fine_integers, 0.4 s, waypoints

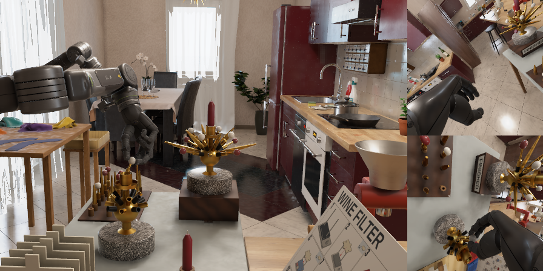R 502 -217 1111, -29 -70 -65, 81 18 -56, 11, tips 15 32 124, 24 56 126, 6 59 125, -10 43 56, -22 41 52. L 490 334 1183, 9 -2 -100, -98 18 -9, 26, tips 15 -26 125, 21 -67 125, 4 -67 125, -12 -67 122, -28 -70 109. Base. Camera 397 -1275 1391, 26 94 -20, 96 -26 2
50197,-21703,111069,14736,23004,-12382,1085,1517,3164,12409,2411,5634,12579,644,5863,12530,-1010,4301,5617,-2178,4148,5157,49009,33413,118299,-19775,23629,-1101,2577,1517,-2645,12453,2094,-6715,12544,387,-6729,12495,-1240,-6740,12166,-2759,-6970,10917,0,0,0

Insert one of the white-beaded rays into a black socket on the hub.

52968,-23506,110410,13477,22477,-13311,0,1589,3989,12170,2294,5235,12460,622,5448,12396,-1039,4244,5630,-2124,4106,5203,49010,33431,118292,-19773,23632,-1098,2549,1520,-2651,12456,2091,-6710,12471,315,-6734,12541,-1242,-6693,12167,-2738,-6893,10910,-33,59,0
